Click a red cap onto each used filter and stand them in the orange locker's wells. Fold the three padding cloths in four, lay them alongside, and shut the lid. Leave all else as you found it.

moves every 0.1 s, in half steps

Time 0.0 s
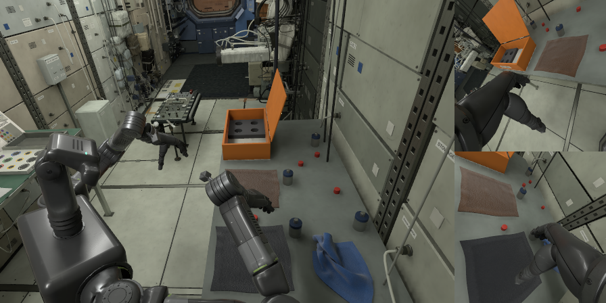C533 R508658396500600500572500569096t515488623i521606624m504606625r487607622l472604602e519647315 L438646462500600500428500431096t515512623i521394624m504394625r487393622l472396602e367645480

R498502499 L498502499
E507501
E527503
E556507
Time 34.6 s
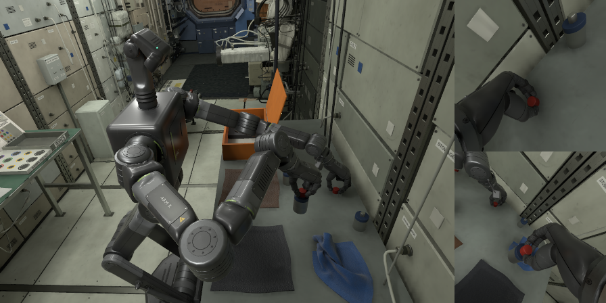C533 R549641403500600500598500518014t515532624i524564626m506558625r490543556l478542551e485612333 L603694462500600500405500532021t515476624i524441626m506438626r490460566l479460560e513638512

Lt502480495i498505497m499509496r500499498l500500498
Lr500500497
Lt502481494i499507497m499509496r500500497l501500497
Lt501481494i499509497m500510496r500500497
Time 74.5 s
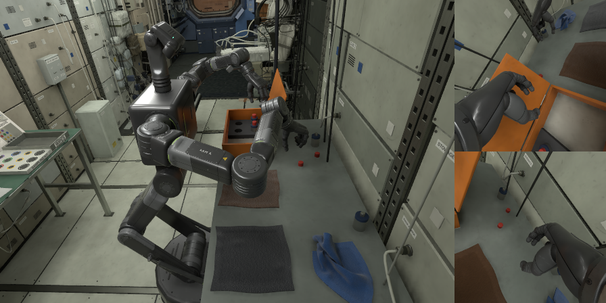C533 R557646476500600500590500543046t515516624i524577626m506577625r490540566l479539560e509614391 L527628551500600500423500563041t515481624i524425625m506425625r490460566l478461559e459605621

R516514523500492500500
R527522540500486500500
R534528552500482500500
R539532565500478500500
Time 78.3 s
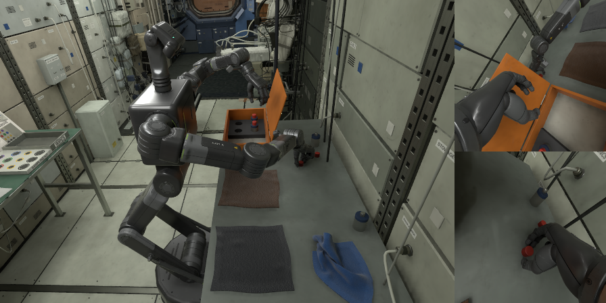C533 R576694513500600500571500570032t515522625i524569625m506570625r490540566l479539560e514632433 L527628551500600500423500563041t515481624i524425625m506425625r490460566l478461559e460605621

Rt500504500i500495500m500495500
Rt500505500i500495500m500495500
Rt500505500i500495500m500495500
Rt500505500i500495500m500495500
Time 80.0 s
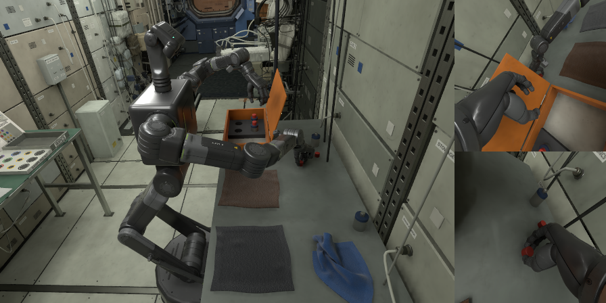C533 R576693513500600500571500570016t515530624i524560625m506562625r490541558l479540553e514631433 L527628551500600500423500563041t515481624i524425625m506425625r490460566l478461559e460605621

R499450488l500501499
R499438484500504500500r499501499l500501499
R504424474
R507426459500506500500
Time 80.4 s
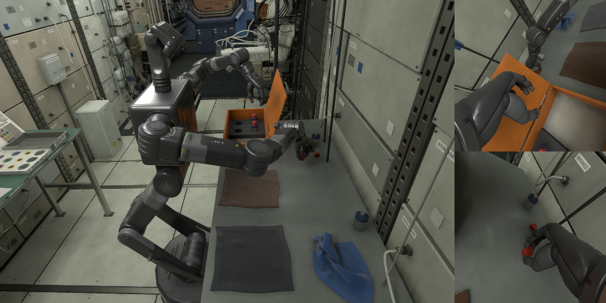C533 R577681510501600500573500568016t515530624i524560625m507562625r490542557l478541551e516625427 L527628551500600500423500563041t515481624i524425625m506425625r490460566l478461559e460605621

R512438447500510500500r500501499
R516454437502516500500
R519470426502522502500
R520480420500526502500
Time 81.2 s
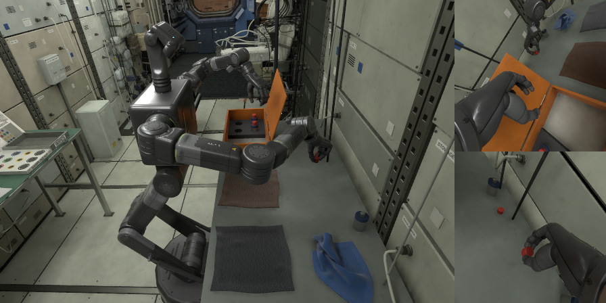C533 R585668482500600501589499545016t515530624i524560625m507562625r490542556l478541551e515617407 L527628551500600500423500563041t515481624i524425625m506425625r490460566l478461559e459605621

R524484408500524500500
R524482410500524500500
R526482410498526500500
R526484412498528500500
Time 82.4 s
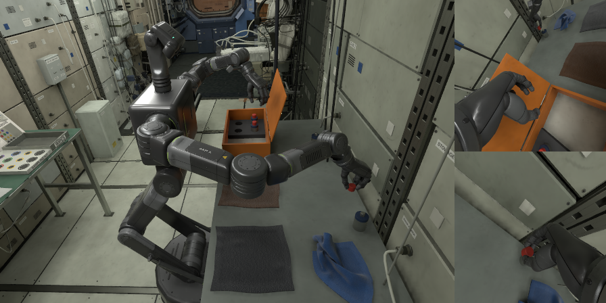C533 R602662429500600500600500502016t515530624i524560625m507562625r490542556l478541551e508613389 L528628551500600500423500563041t515481624i524425625m506425625r490460566l478461559e459605621

R526516420500516498500
R521524432500512500500
R513530459500506500500t501517495i499492497m499491496
R505534482m499490495
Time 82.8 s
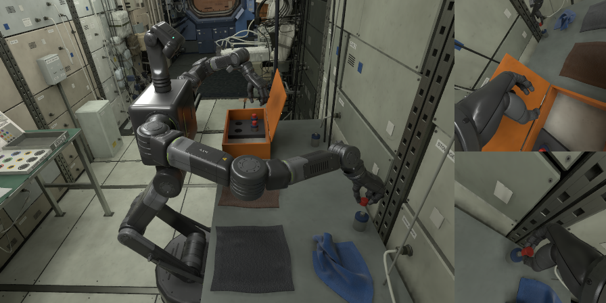C533 R606666415500600501600500493016t515530624i524560625m507562625r490542556l478541551e508614389 L528628551500600500423500563041t515481624i524425625m506425625r490460566l478461559e459605621

R500524496
Rt501518495
hold
hold
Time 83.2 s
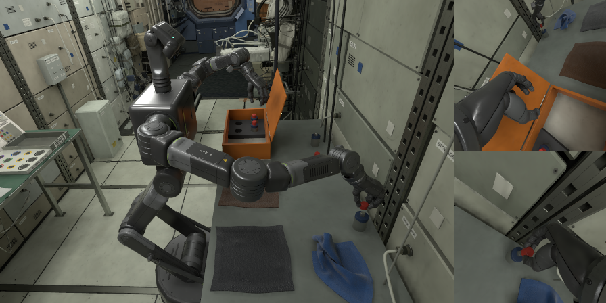C533 R606669415500600500600500493016t515530624i524560625m506562625r490542556l478541551e508616389 L527628551500600500423500563041t515481624i524425625m506425625r490460566l478461559e459605621

R498502498t501519494
hold
Rt501520493i498492497
hold
Rt501520493i498491497m500489496
hold
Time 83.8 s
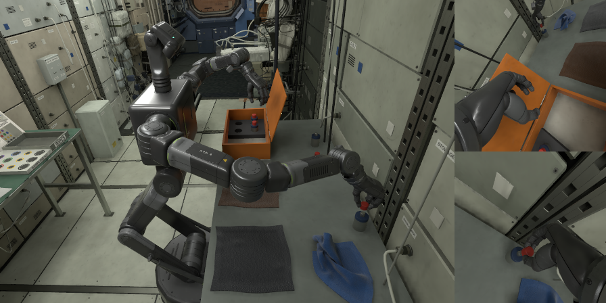C533 R606669415500600500600500493016t515530624i524560625m506562625r490542556l478541551e508616389 L528628551500600500423500563041t515481624i524425625m506425625r490460566l478461559e459605621

hold
R498504500m499488495
R500508500
R500512500
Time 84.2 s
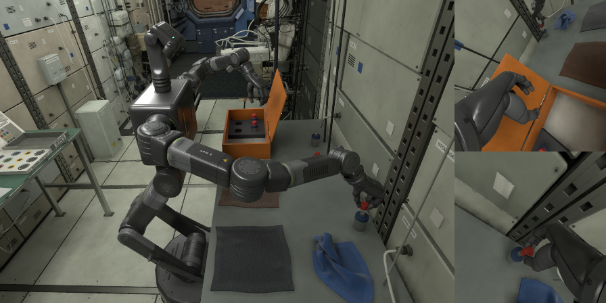C533 R606670415500600500600500493016t515531624i524560625m506562625r490542556l478541551e508616390 L527628551500600500423500563041t515481624i524425625m506425625r490460566l478461559e459605621

R500512500
R500514500
R502514498
R502514498
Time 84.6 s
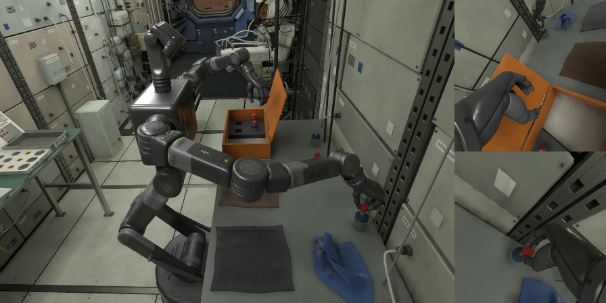C533 R607672415500600500600500493016t515531624i524560625m506562625r490542556l478541551e508617391 L527628551500600500423500563041t515481624i524425625m506425625r490460566l478461559e459605621

R500512500
R500512500
R500510500
R500508498
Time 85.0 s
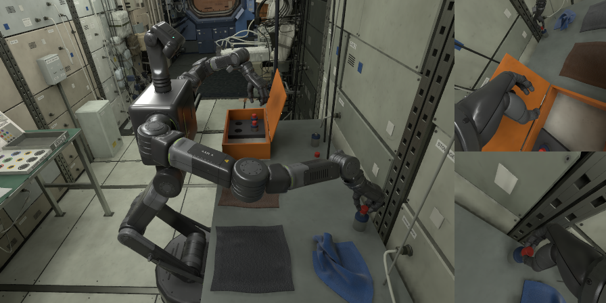C533 R607675415500600500600500493016t515531624i524560625m506562625r490542556l478541551e509618392 L527628551500600500423500563041t515481624i524425625m506425625r490460566l478461559e459605621

R498508498
R498508498
R498508498
R498508500
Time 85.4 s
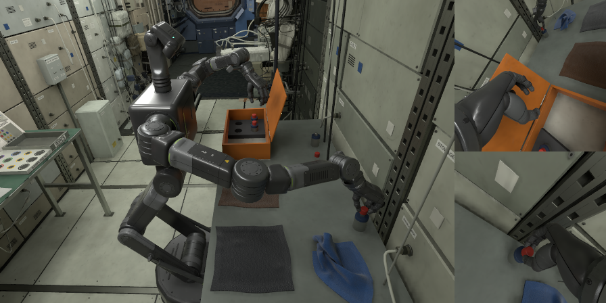C533 R608676415500600500600500493016t515531624i524560625m506562625r490542556l478541551e509619392 L527628551500600500423500563041t515481624i524425625m506425625r490460566l478461559e459605621

R498508500
R498508500
R498508498
R498508498
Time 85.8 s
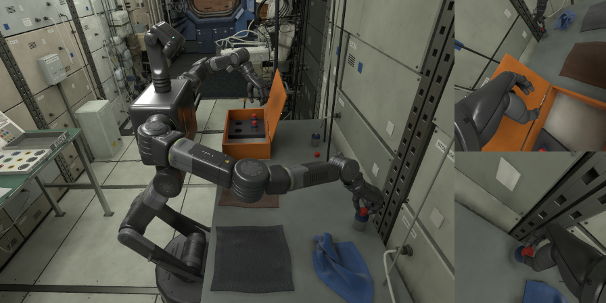C533 R607677416500600500600500494016t515530624i524560625m506562625r490542556l478541551e509619392 L528628551500600500423500563041t515481624i524425625m506425625r490460566l478461559e459605621

R498508498
R498508498
R498508498
R498508498
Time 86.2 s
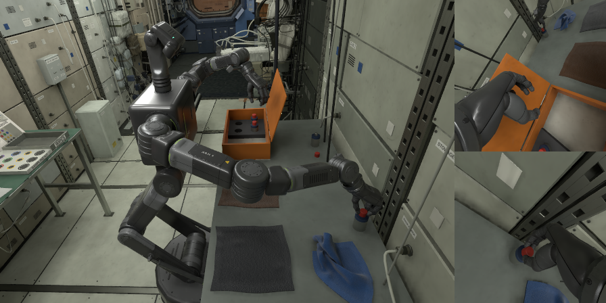C533 R607678415500600500600500493016t515530624i524560625m506562625r490542556l478541551e509620392 L527628551500600500423500563041t515481624i524425625m506425625r490460566l478461559e459605621

R498506498
R498508498
R498508498
R498510498
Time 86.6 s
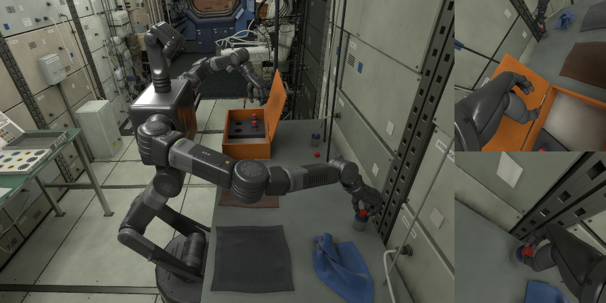C533 R607679416500600500600500493016t515530624i524560625m506562625r490542556l478541551e509620393 L527628551500600500423500563041t515481624i524425625m506425625r490460566l478461559e459605621

R500512498t502521493i498490497m499488495
R500514498
hold
hold
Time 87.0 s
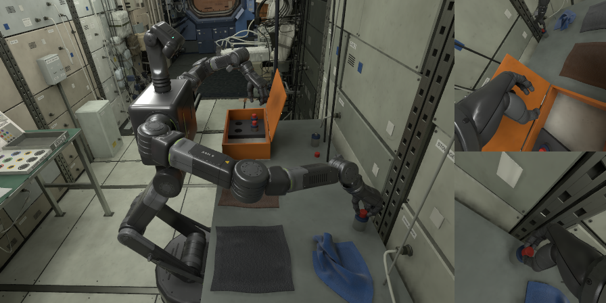C533 R608679416501600500600499493015t515530624i524559625m506561625r490542556l478541551e509621393 L527628551500600500423500563041t515481624i524425625m506425625r490460566l478461559e460605621

R498514498
R500502498500500500500 L502498498
R500502498 L502498498
hold
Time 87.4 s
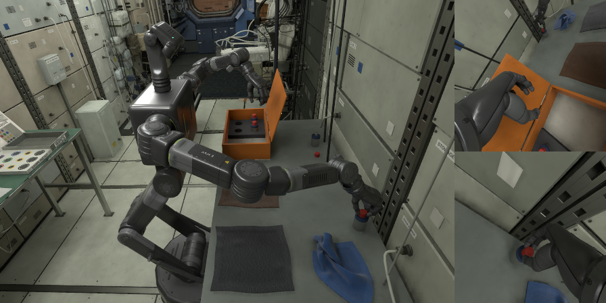C533 R608679416501600500600499494015t515530624i524559625m505561625r490542556l478541551e509621393 L528628551500600500423500563041t515481624i524425625m506425625r490460566l478461559e460605621

hold
hold
hold
R496490498
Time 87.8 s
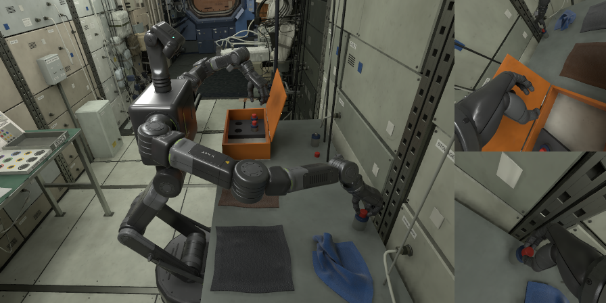C533 R608679416501600500600499494015t515530624i524559625m505561625r490542556l478541551e509620393 L528628551500600500423500563041t515481624i524425625m506425625r490460566l478461559e460605621

R494472498500500502500 L496504498
R494448500
R488434507
R471430522500496500500
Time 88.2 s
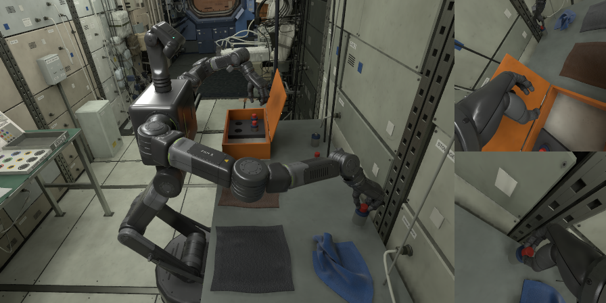C533 R607671416500600500600500493015t515530624i524559625m505562625r490542556l478541551e508616390 L528628551500600500423500563041t515481624i524425625m506425625r490460566l478461559e459605621

R455436537500492500500
R441446550500488500500
R436454555500488502500
R434458555500488502500
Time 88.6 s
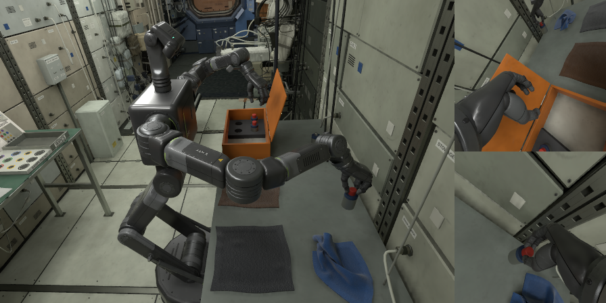C533 R597659425501600500600499500015t515530624i524559625m505562625r490542556l478541551e505611383 L527628551500600500423500563041t515481624i524425625m506425625r490460566l478461559e459605621

R434462557500490502500
R432464561500488502500
R432470563500488502500
R433478567500486502500
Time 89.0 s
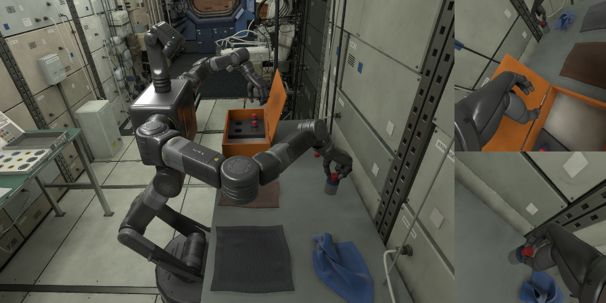C533 R584652437500600500600500508015t515530624i524559625m505562625r490542556l478541551e502608380 L527628551500600500423500563041t515481624i524425625m506425625r490460566l478461559e460605621

R435488569502484500500
R435494571502482502500
R435496571500484502500
R435496571500484500500
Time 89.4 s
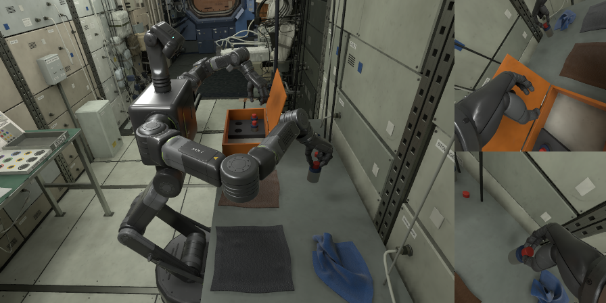C533 R571649451500600500598500518015t515530624i524559625m505562625r490542556l478541551e503607380 L527627551500600500423500563041t515481624i524425625m506425625r490460566l478461559e460605621

R435496571500484500500
R435496571500484500500
R437496569500484502500
R440498564500486502500
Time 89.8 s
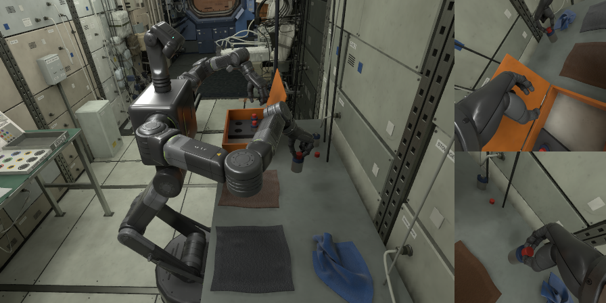C533 R558648465500600500596500529015t515530624i524559625m505562625r490542556l478541551e506606384 L527628551500600500423500563041t515481624i524425625m506425625r490460566l478461559e460605621

R448492556502488500500
R457494545502490500500
R468496532500492500500
R483498515
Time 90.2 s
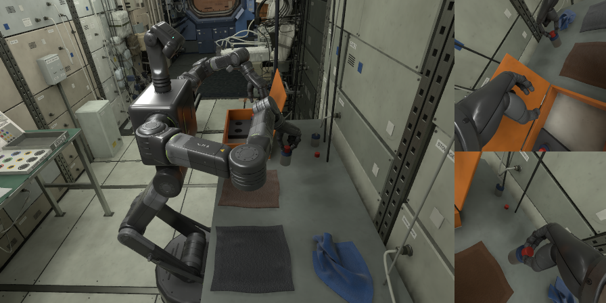C533 R550646475500600500593500536015t515530624i524559625m505562625r490542556l478541551e508605389 L527628551500600500423500563041t515481624i524425625m506425625r490460566l478461559e460605621

R492500505
hold
hold
hold
hold
